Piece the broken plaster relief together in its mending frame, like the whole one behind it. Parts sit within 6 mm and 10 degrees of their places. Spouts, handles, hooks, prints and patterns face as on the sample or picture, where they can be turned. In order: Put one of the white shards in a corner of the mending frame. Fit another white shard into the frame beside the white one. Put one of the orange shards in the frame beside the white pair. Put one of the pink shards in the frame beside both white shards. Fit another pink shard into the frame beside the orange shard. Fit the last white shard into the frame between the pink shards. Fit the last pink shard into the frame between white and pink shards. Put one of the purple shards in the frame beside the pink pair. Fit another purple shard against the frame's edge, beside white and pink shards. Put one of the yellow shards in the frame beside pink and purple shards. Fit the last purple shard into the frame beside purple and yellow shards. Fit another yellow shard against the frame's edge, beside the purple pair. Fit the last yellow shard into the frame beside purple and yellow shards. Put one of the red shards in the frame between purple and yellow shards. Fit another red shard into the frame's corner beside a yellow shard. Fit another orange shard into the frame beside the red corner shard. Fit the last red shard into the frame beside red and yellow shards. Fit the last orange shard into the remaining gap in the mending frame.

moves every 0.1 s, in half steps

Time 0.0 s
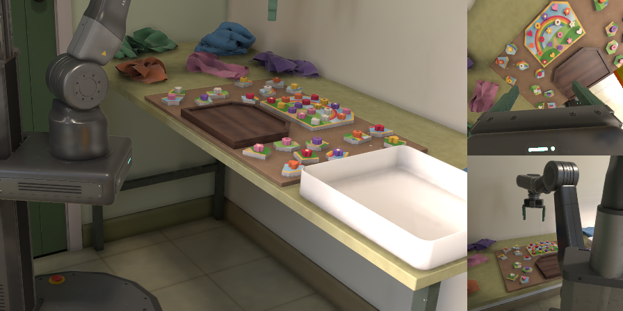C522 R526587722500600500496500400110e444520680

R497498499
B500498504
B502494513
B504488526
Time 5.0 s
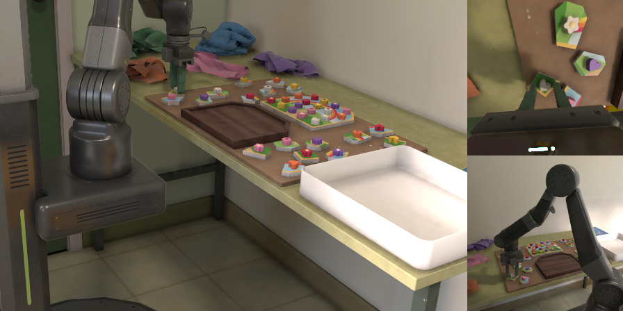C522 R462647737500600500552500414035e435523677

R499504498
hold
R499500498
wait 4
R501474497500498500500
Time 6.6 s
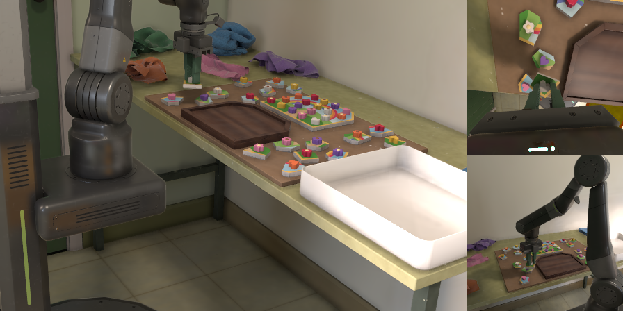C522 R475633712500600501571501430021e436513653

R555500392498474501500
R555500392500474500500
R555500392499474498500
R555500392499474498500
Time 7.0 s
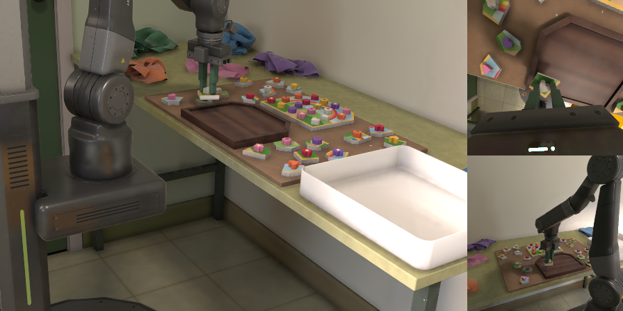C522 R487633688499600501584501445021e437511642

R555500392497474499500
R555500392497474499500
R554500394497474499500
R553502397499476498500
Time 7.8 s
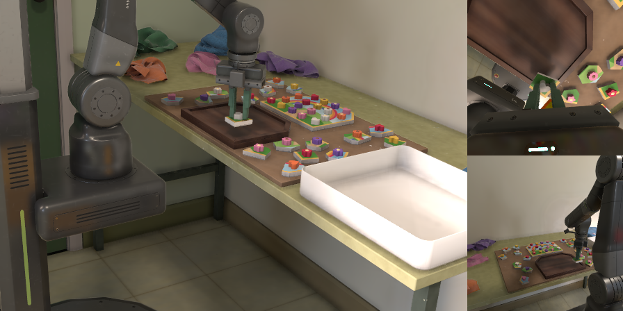C522 R506636650500600501597500475021e443511635

R504506492500498500500
hold
hold
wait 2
R501500502
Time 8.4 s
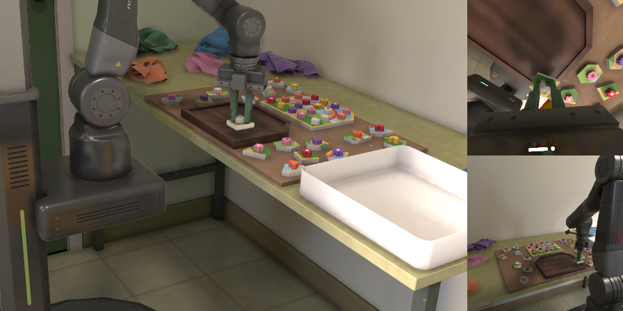C522 R507637649500600501597500476021e444512636

R501500504
hold
hold
hold
R497510499
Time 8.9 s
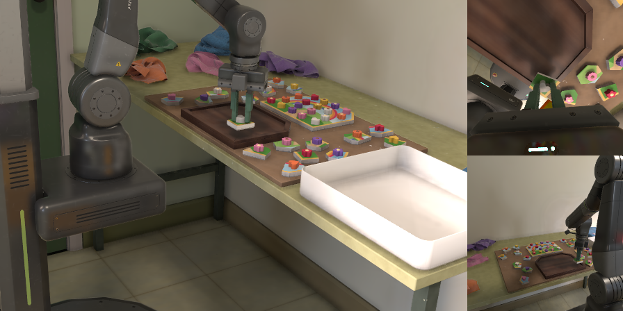C522 R507637649500600501597500476021e445512636

R497520499498500501500
R497524499
R500520500
R499516498
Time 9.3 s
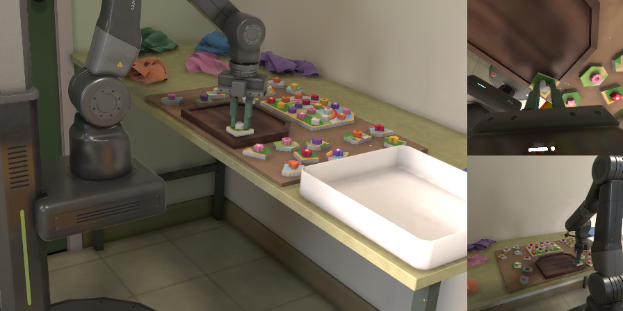C522 R507641649499600500597501476021e449513638

R497512497
R497508499
R498504501500500500511
R498502501
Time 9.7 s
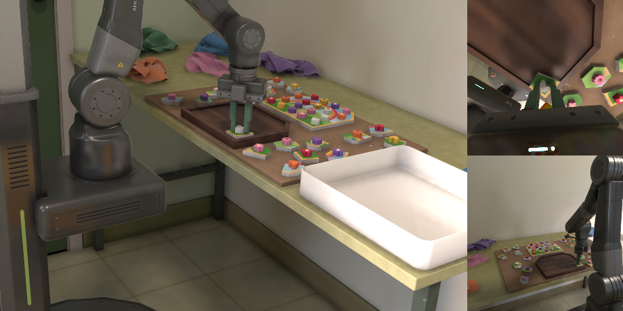C522 R507644649499600500597500476021e450513639

hold
R499500498
hold
hold
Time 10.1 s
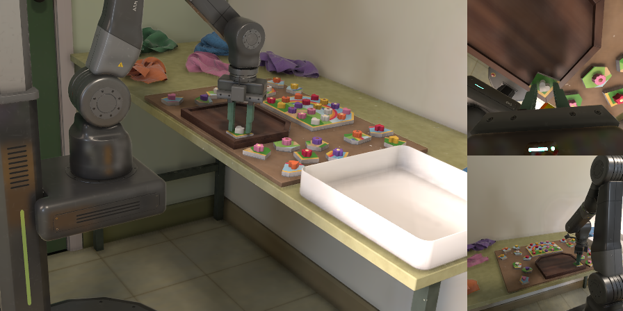C522 R507644649499600500597501476032e450513639

hold
hold
R497478505499502498500
R496460514499506498500
R490460541500518500500
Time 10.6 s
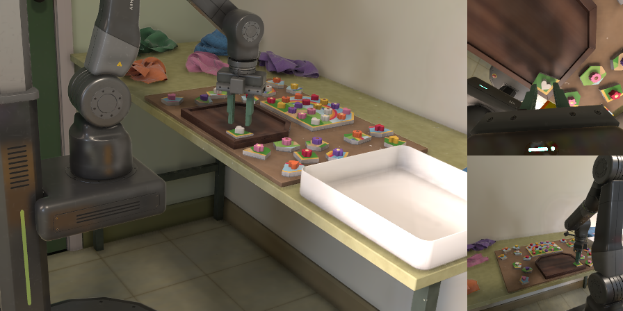C522 R506639651500600500596500472032e446512637

R488474573500532500500
R482486600500542500500
R481496616502548499500
R479500623503550501500
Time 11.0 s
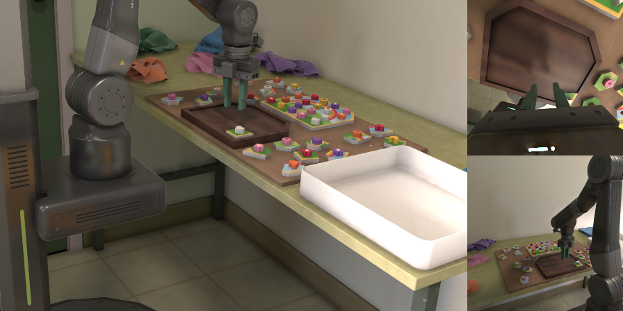C522 R503636673501600500583499444032e444512642

R479500623501552502500
R479500623500552500500
R479500623502552499500
R479500623502552499500
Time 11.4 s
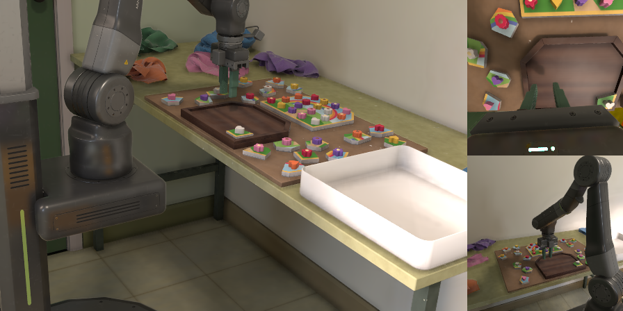C522 R498636699500600499555499417032e446515653

R479500623503550501500
R478500621503550501500
R480502620502552499500
R479506616502550499500
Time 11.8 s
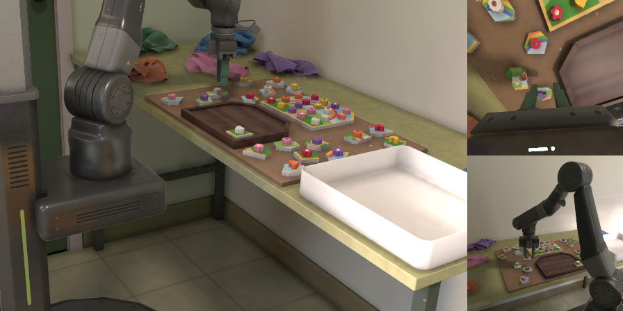C522 R493636726501600499520499402032e447520667

R482514607502546499500
R487526576503536501500
R493534542503524501500
R497524518502512499500
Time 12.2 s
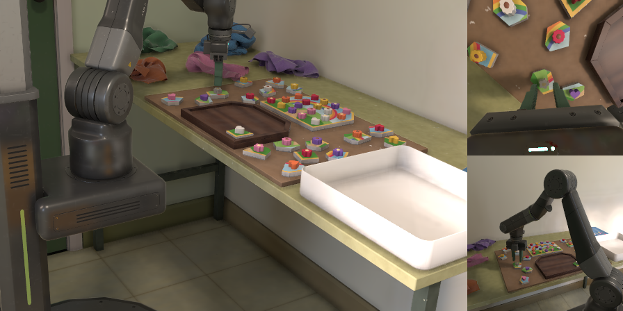C522 R491642740500600500497500400032e448526680

hold
hold
hold
hold
R499498496
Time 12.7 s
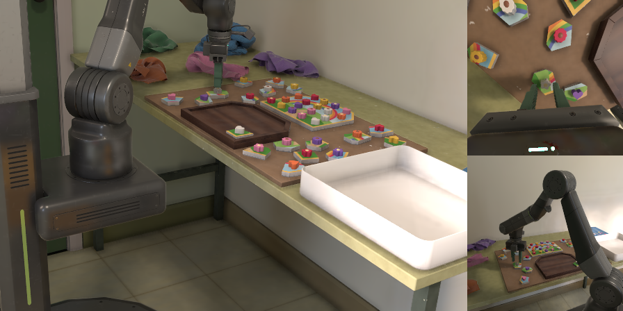C522 R491643741500600500496500400032e449527681

R498498494
hold
R501496496
hold
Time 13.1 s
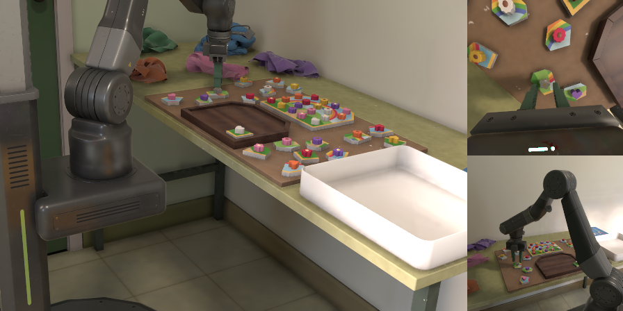C522 R491642740500600500496500400032e448527680

R499498498
R499502498
R499512498
R499520498501500502500
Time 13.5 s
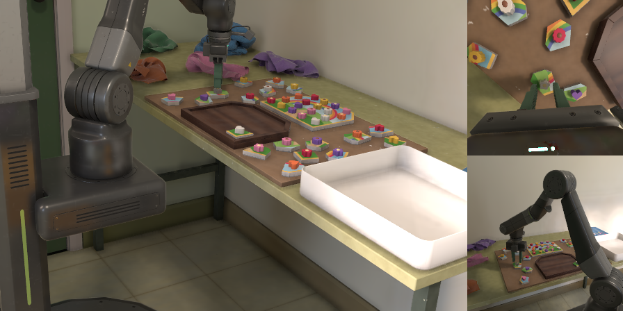C522 R491644740500600500496500400032e449527681

R497520499
R499516498500500500480
R499510498
R499506498
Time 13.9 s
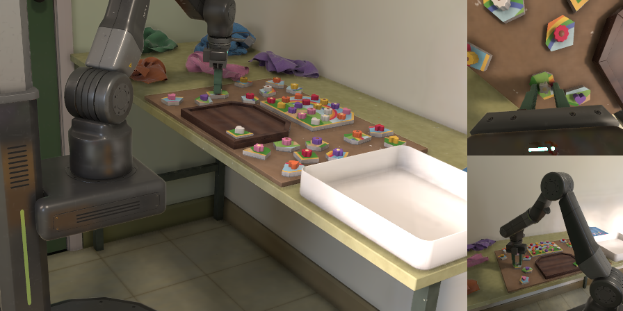C522 R491647740500600500497500400032e450528683

hold
hold
hold
hold
hold
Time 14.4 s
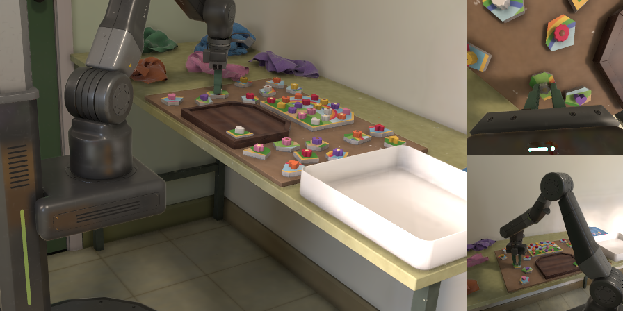C522 R491648740500600500497500400022e450529683

R499472496500496500500
R501446491500490500500
R506434473500474500500
R512440452500456500500
